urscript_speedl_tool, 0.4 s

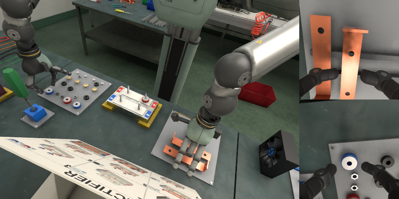R -375 474 483, 0 100 0, 44 0 90, 38, tips 0 -29 145, 23 102 129, 0 27 147, -23 102 129. L 201 480 257, 0 100 0, 43 0 90, 30, tips 0 25 129, 23 -102 129, 0 -22 131, -23 -103 129. Base. Camera 517, 9 72 69, 99 -12 0

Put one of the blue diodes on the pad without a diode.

speedl(in_tool([-0.005, 0.000, 0.016, 0.00, 0.00, 0.00]), a=5) # right
rq_move(177) # right
set_thumb([0.000, 0.000, 0.000]) # right
set_index([0.000, 0.000, 0.000]) # right
set_middle([0.000, 0.000, 0.000]) # right
set_ring([0.000, 0.000, 0.000]) # right
speedl(in_tool([0.000, 0.000, 0.000, 0.00, 0.00, 0.00]), a=5) # left
rq_move(195) # left
set_thumb([0.000, 0.000, 0.000]) # left
set_index([0.000, 0.000, 0.000]) # left
set_middle([0.000, 0.000, 0.000]) # left
set_ring([0.000, 0.000, 0.000]) # left
set_base([0.000, 0.000, 0.000])
